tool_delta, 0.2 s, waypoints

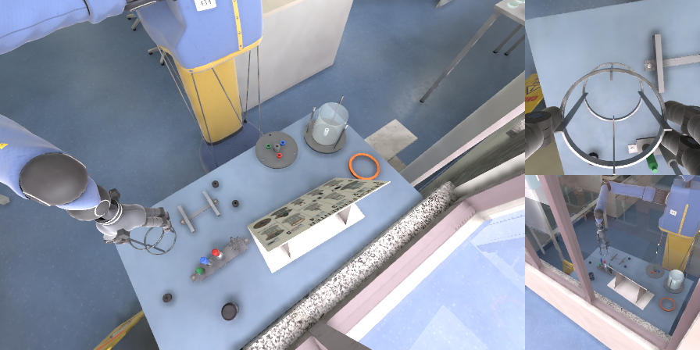R -355 737 157, 1 100 -2, 92 0 39, 101, tips 0 -63 177, 15 61 178, -15 61 178. Base. Camera 922, 0 90 43, 100 0 0

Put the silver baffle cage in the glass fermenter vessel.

R508537460500501500485t500510500i500492500m500492500 B500500500
